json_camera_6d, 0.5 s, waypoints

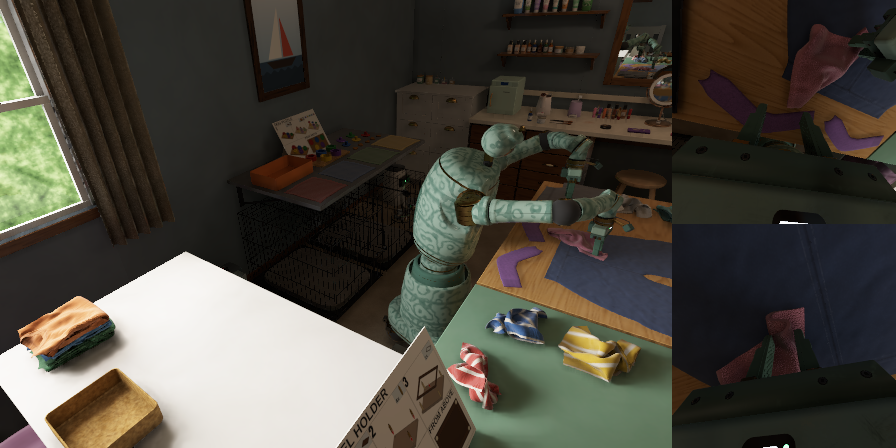R 1027 103 1565, 9 89 45, -71 37 -60, 29. L 982 -121 1681, -1 94 34, -43 30 -85, 47. Base. Camera 920, -6 -87 -49
{"right": {"position": [1.027, 0.103, 1.565], "rotation": [0.698, 0.262, -0.666, -0.710, 0.374, -0.597], "gripper": 0.029}, "left": {"position": [0.982, -0.121, 1.681], "rotation": [0.905, 0.158, -0.396, -0.426, 0.304, -0.852], "gripper": 0.047}, "base": [0.000, 0.000, 0.000]}

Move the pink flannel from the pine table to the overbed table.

{"right": {"position": [1.032, 0.101, 1.570], "rotation": [0.698, 0.260, -0.667, -0.710, 0.375, -0.596], "gripper": 0.011}, "left": {"position": [0.982, -0.121, 1.681], "rotation": [0.905, 0.158, -0.396, -0.426, 0.304, -0.852], "gripper": 0.047}, "base": [0.000, 0.000, 0.000]}
